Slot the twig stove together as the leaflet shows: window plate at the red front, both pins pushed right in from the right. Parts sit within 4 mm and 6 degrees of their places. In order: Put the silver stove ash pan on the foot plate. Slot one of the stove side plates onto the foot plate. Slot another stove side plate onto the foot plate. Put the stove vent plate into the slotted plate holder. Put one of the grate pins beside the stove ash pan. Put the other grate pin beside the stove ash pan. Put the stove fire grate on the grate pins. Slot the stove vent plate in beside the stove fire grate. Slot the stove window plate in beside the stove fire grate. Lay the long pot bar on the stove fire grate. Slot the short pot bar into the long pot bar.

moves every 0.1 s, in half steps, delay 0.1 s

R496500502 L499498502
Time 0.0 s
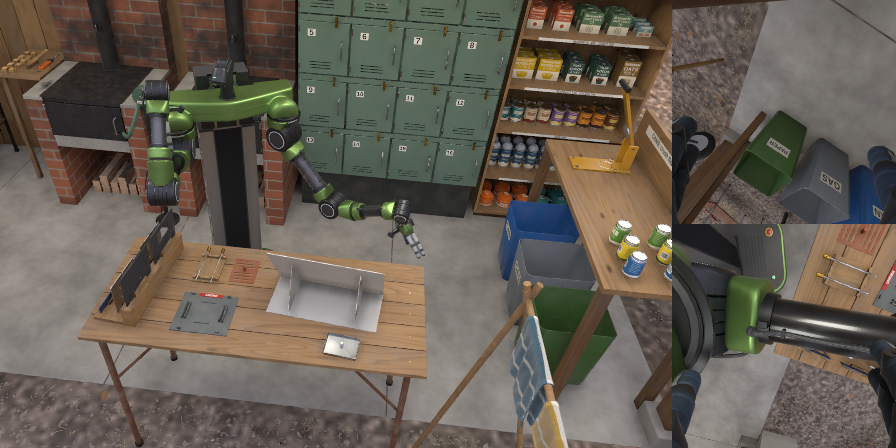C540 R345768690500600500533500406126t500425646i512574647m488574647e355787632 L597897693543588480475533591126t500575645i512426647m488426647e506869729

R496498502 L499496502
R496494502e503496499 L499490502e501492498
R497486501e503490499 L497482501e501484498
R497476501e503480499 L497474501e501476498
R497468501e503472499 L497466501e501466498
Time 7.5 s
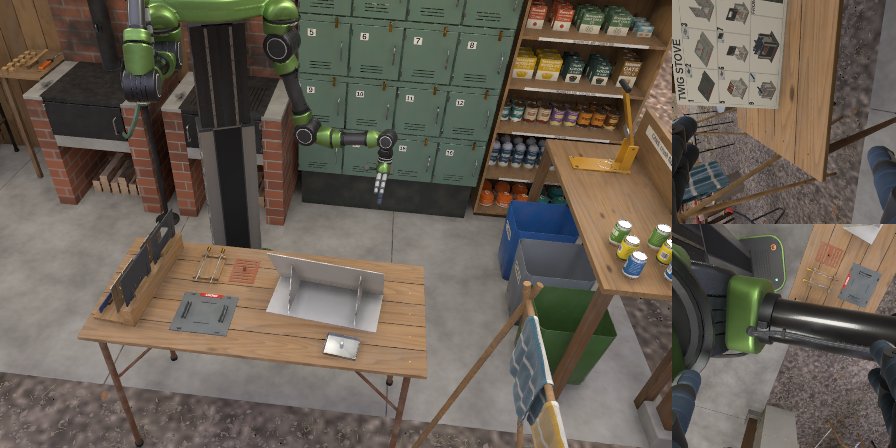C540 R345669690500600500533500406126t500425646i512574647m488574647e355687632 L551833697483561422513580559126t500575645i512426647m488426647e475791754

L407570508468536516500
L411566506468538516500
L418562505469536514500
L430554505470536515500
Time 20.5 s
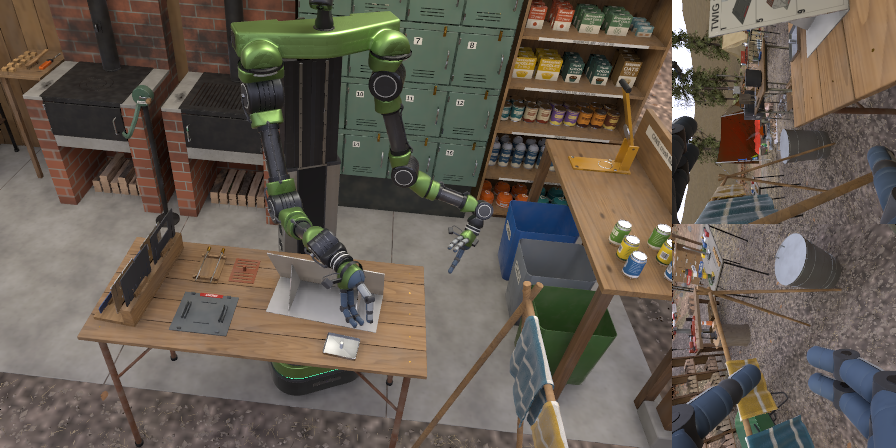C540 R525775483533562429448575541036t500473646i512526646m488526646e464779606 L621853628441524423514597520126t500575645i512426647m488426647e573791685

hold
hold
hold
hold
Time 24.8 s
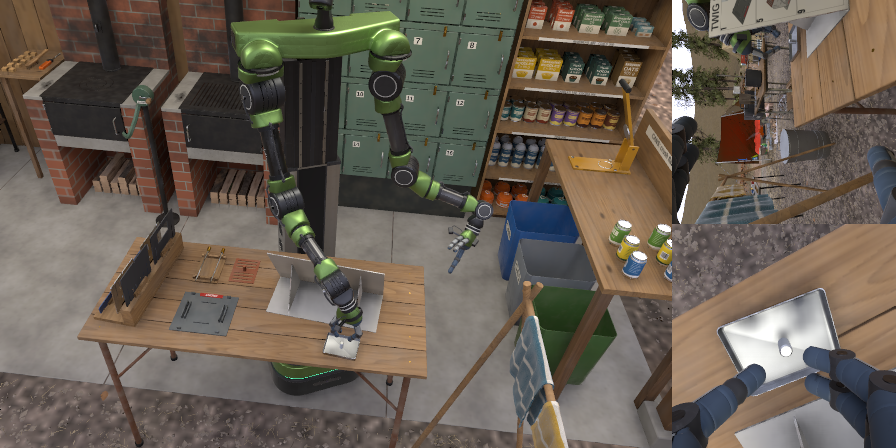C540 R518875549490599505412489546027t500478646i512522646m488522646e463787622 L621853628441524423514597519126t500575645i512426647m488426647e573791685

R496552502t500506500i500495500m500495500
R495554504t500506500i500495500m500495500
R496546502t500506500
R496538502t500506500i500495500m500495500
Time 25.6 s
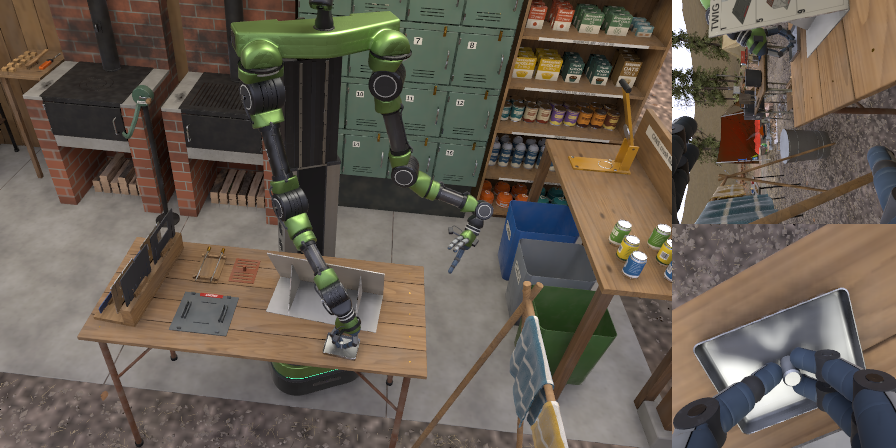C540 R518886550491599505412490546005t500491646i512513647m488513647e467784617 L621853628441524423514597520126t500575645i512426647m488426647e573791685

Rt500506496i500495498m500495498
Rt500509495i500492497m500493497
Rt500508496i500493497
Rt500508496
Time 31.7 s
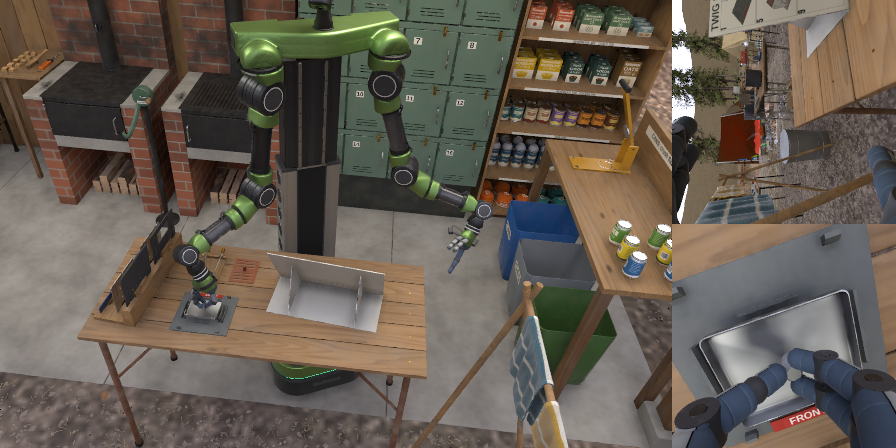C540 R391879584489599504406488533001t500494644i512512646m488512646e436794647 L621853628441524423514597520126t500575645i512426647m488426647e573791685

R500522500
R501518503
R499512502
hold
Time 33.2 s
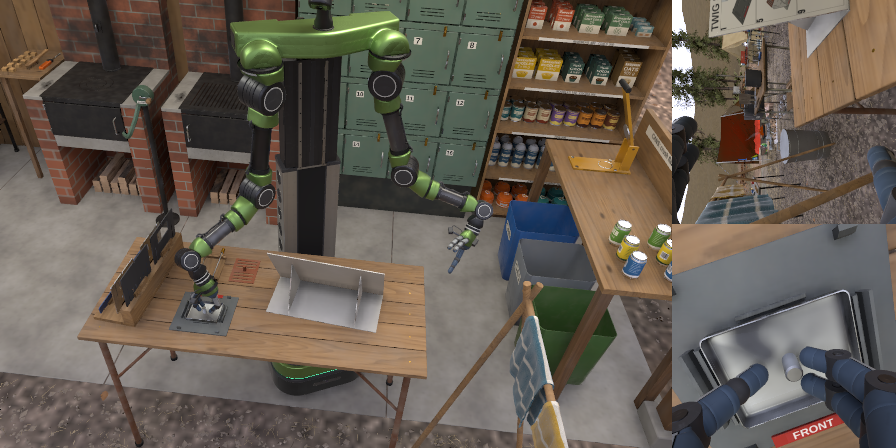C540 R391884584488599504406488532025t500479645i512521646m488521647e435794646 L621853628441524423514597520126t500575645i512426647m488426647e573791685

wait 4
R499498502
R499486502
R497470501499498502500
R490460494495492504500
R482456487489484510500
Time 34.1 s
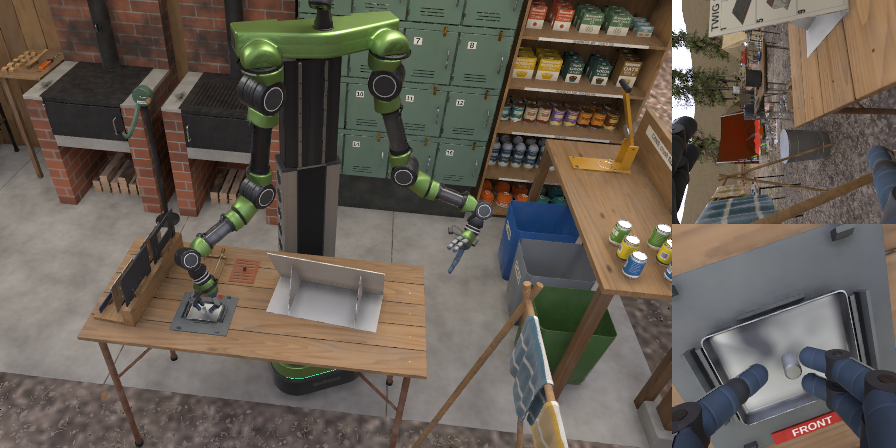C540 R391882584488599504406488532024t500479645i512520646m488521647e436794646 L621853628441524423514597520126t500575645i512426647m488426647e573791685

R470462480484476516500
R459466476481468521500
R450466478479464525500
R445462484478462526500
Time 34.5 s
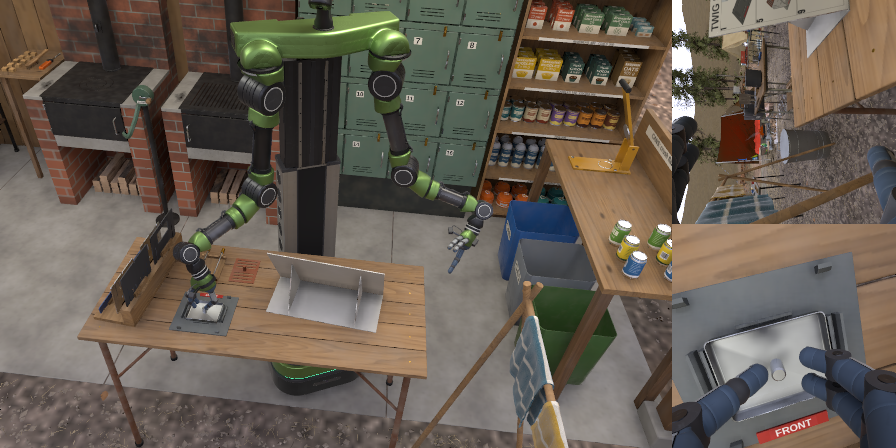C540 R387876581481598495404483523024t500479645i512520646m488521647e437794648 L621853628441524423514597520126t500575645i512426647m488426647e573791685

R442456492478460526500
R440448500479460527500
R439442508482458527500
R438438515484458528500
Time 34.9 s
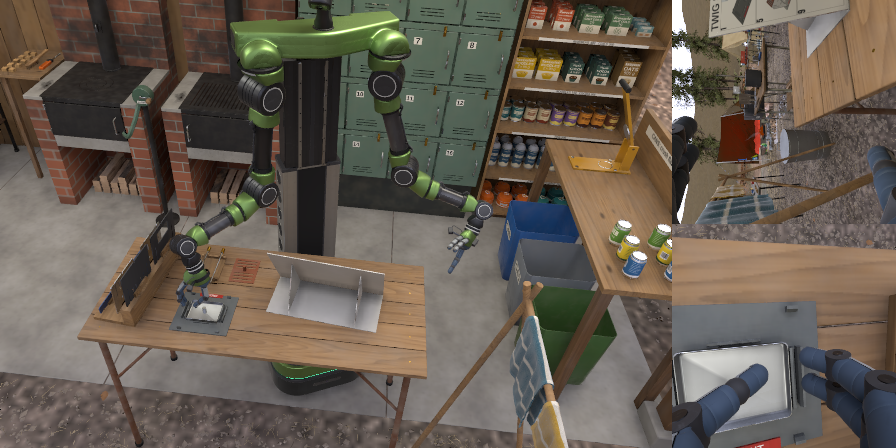C540 R377868578470592477405470503024t500479645i512520646m488521647e439794650 L621853628441524423514597520126t500575645i512426647m488426647e573791685

R438434519484458528500
R436430525486458529500
R436428530487458527500
R437426533488458528500
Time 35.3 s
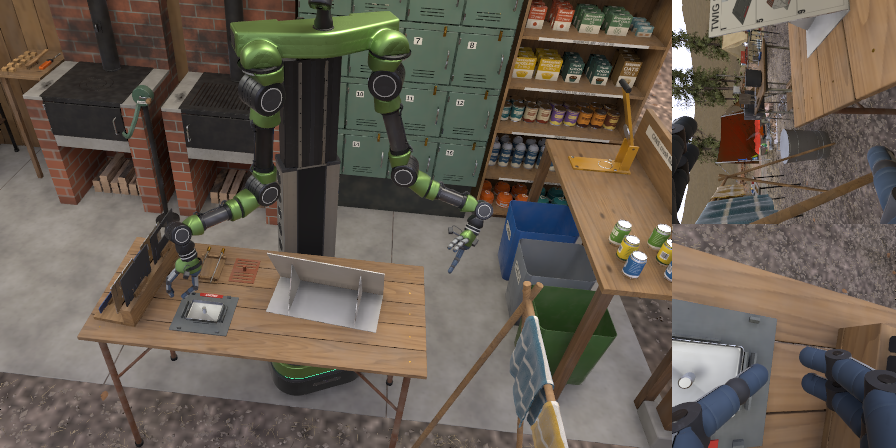C540 R368859580464586463410457488024t500479645i512520646m488521647e440794651 L621853628441524423514597520126t500575645i512426647m488426647e573791685

R435426536491458527500
R437426537491456527500
R437426540494456526500
R439426541495456527500
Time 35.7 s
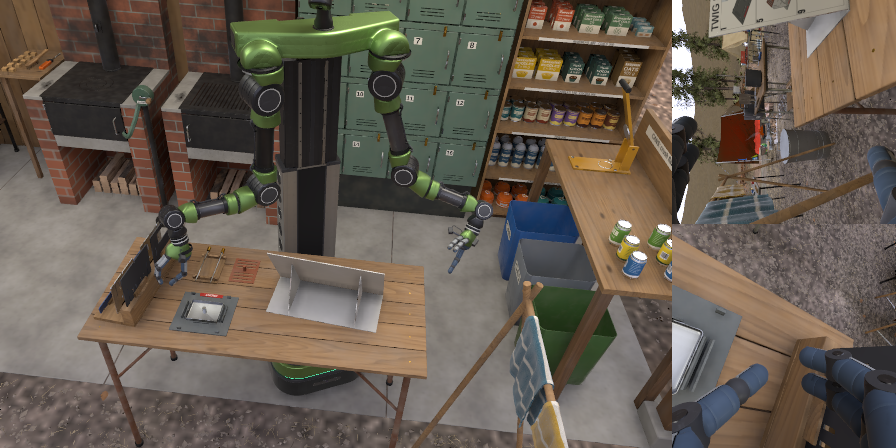C540 R357846586462577448424442469024t500479645i512520646m488521647e439794652 L621853628441524423514597520126t500575645i512426647m488426647e573791685

R440428543496456526500
R441430544498454527500
R443434545499454525500
R446438545501454526500
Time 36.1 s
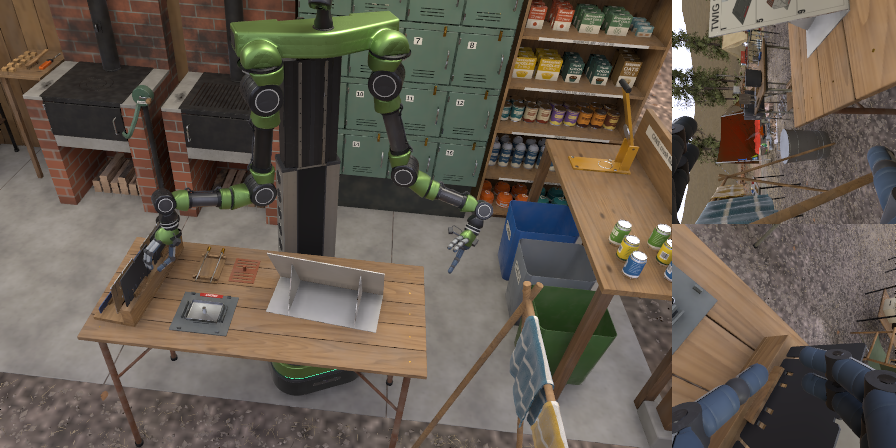C540 R348835592466571438443432454024t500479645i512520646m488521647e436794651 L621853628441524423514597520126t500575645i512426647m488426647e573791685

R449442544502454524500
R450446545504454525500
R453450544505454524500
R454454543506454525500
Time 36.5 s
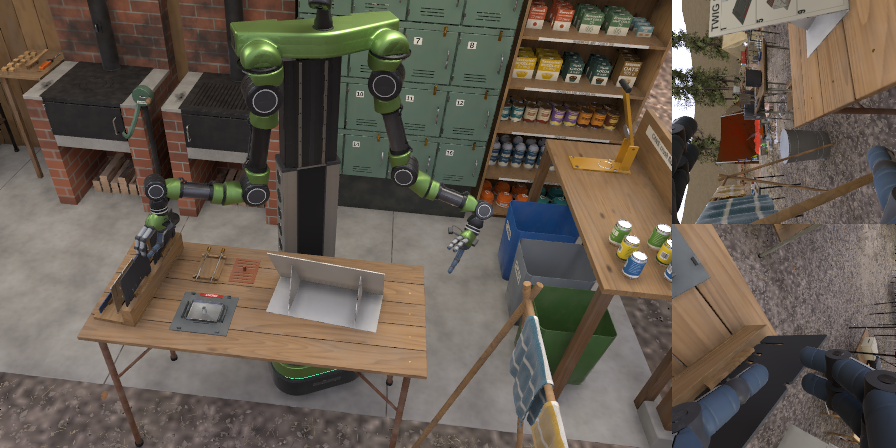C540 R342827597472567432462427443024t500479645i512520646m488521647e431794650 L621853628441524423514597520126t500575645i512426647m488426647e573791685

R457460542507454523500
R459464543509454524500
R463470543510454522500
R466474543513454521500
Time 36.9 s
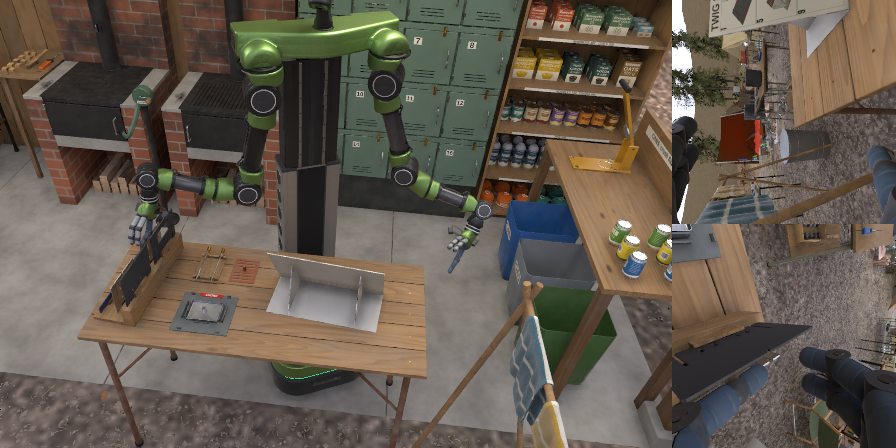C540 R335821604481567428487426434024t500479645i512520646m488521647e424793650 L621853628441524423514597520126t500575645i512426647m488426647e573791685

R469480542513454521500
R470486540516454521500
R472490539517454519500
R474496540518454517500
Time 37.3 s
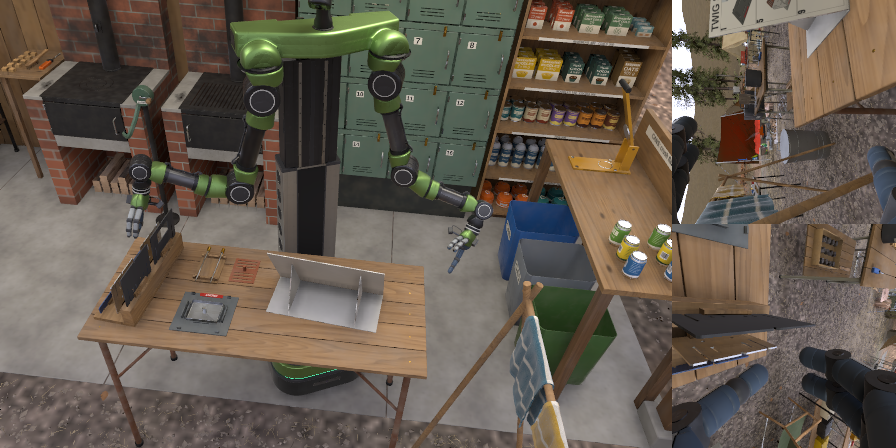C540 R330817610491570429512430429024t500479645i512520646m488521647e419791650 L621853628441524423514597520126t500575645i512426647m488426647e573791685

R478500541519454518500
R480506542520456517500
R483510541520456517500
R484514539523456516500
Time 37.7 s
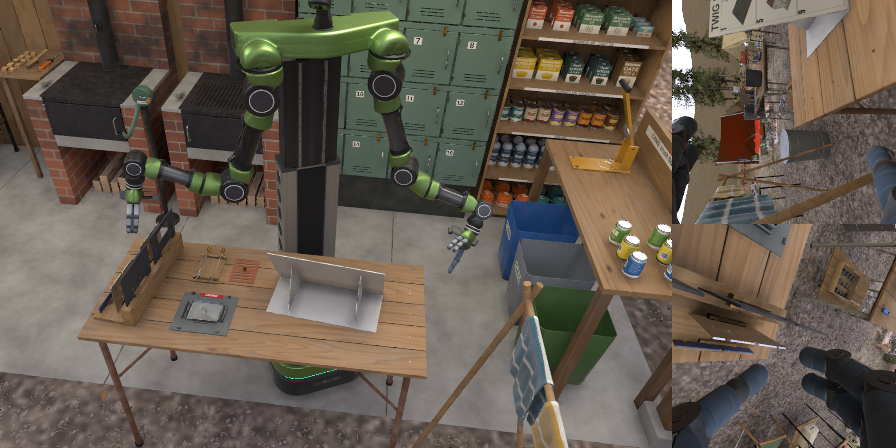C540 R326817617502577437539441429024t500479645i512520646m488521647e413790650 L621853628441524423515597520126t500575645i512426647m488426647e573791685

R487520539524456514500
R488524540524456514500
R492528542525456512500
R493532544528456512500
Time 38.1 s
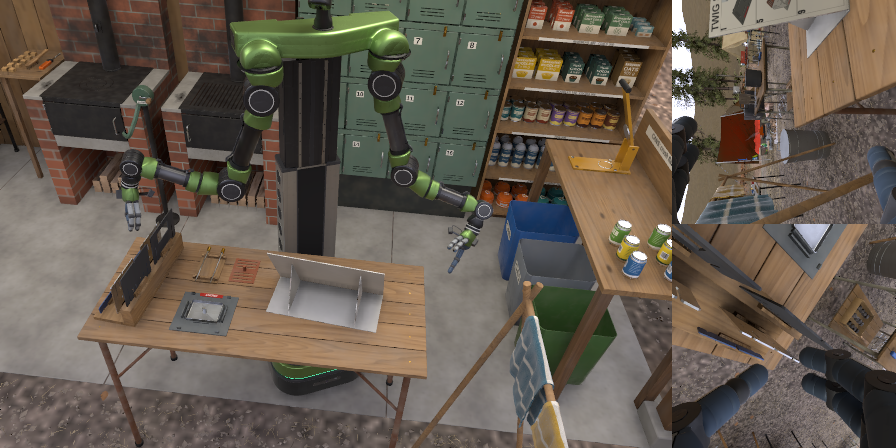C540 R325821623510585448559453434024t500479645i512520646m488521647e412789650 L621853628441524423515597520126t500575645i512426647m488426647e573791685

R495536544529458510500
R497540545529458510500
R499542546530458508500
R499546548530458508500
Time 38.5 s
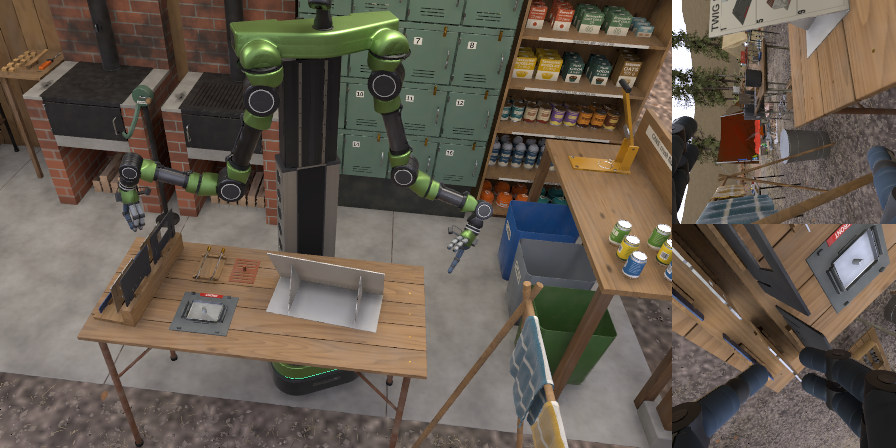C540 R324827630515592464576466444024t500479645i512520646m488521647e412789650 L621853628441524423515597520126t500575645i512426647m488426647e573791685

R503550550531458507500
R505552551534460506500
R505556554535460504500
R505560554535462504500
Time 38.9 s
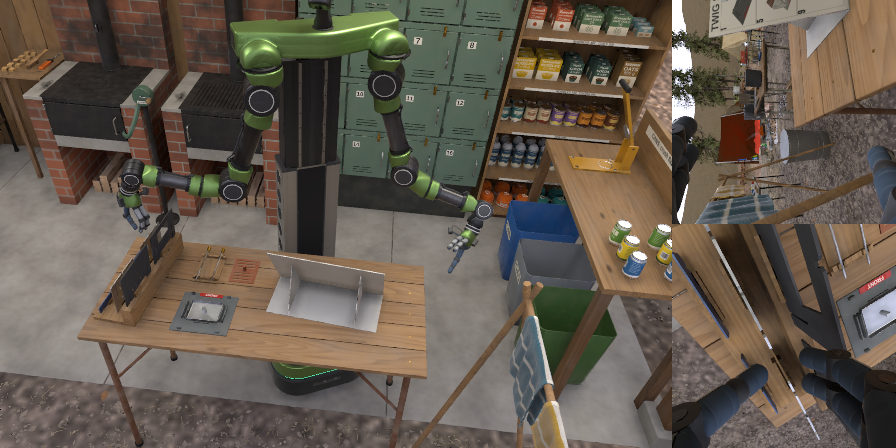C540 R324833637517597481586476456024t500479645i512520646m488521647e414790650 L621853628441524423515597520126t500575645i512426647m488426647e573791685

R504564556534462501500
R505566554534464501500
R503558546528470500500
R503544534521478500500
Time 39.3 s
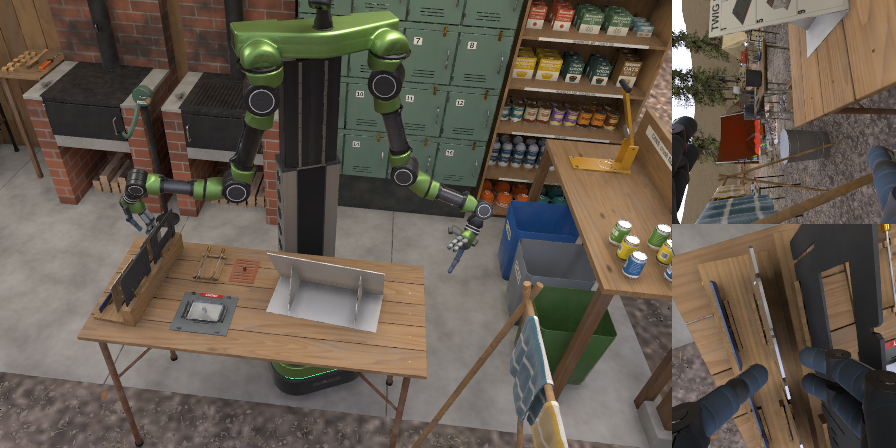C540 R325844647518598506595484473024t500479645i512520646m488521647e417791650 L621853628441524423515597520126t500575645i512426647m488426647e573791685

R501526522513486501500
hold
hold
hold
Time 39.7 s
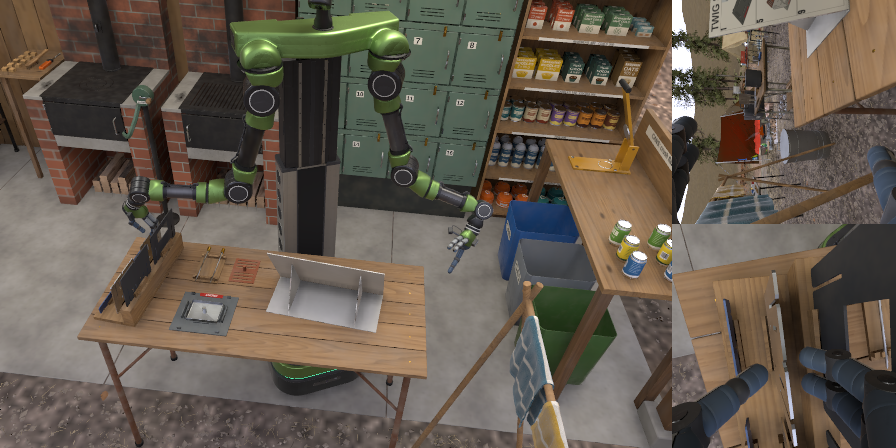C540 R325849650517598514597486479024t500479645i512520646m488521647e418791650 L621853628441524423515597520126t500575645i512426647m488426647e573791685

R501500503
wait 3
R499508502t500505500i500495500m500494500
R500518500
R500530500t500505500m500494500
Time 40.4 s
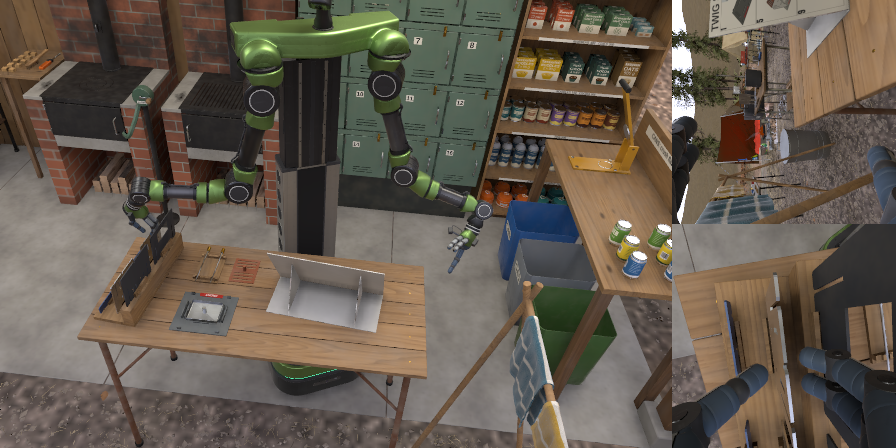C540 R325849650517597515597486479021t500481645i512519647m488519647e418791650 L621853628441524423515597520126t500575645i512426647m488426647e573791685

R500536500t500505500i500495500m500494500
R500536500t500505500i500495500m500494500
R499530502t500505500i500495500m500494500
Rt500505500i500495500m500494500
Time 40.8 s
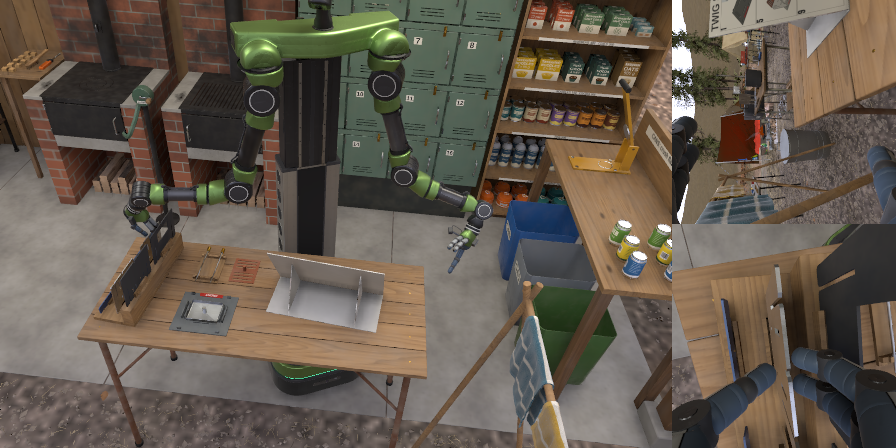C540 R325854650517597515597486479010t500486645i512514647m488513647e418791650 L621853628441524423515597520126t500575645i512426647m488426647e573791685

R501510503t500505500i500495500m500494499
Rt500505500i500495500m500495499
Rt500501500i500495500m500499499
Rt500505498i500497499m500495498
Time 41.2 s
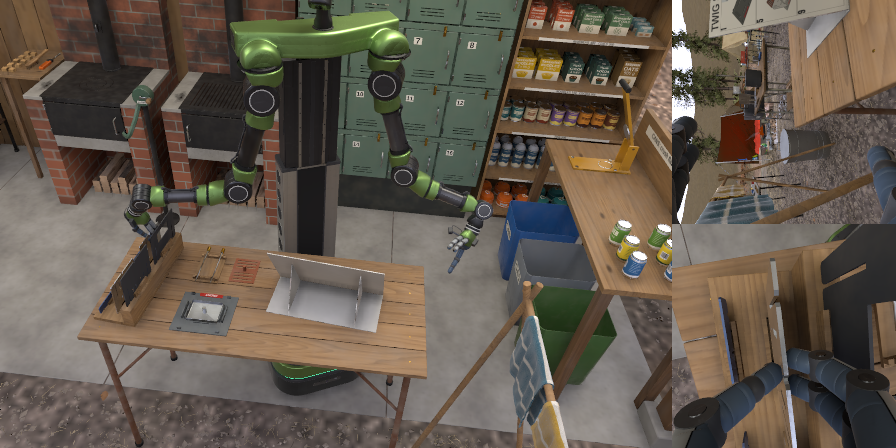C540 R325856650517597514597486479000t500491646i512509647m488508647e418791650 L621853628441524423515597520126t500575645i512426647m488426647e573791685

Rt500514493i500490495m500488495
Rt500523487i500484491m500481491
R499498502t500524485i500482490m500480489
R499490502t500523486m500479489
R500478500t500522487i500482490
R499462502
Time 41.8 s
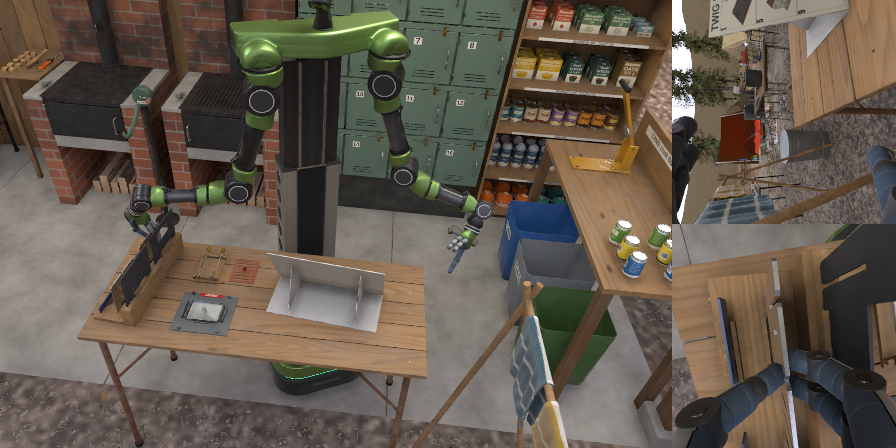C540 R325856650517597514597486479000t500493644i512507646m488507647e418791650 L621853628441524423515597520126t500575645i512426647m488426647e573791685

R500448500
R500444500
R502450501
R501464503
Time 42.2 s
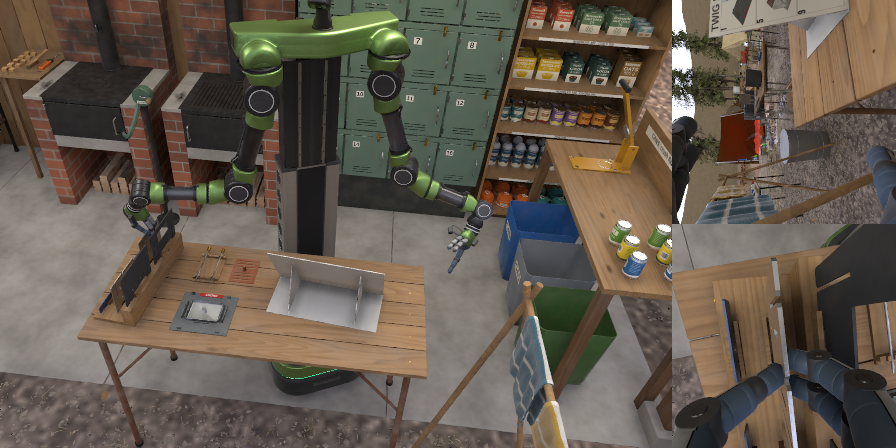C540 R325849650517598514597486479000t500493644i512507646m488507647e418791650 L621853628441524423515597520126t500575645i512426647m488426647e573791685

hold
hold
hold
hold
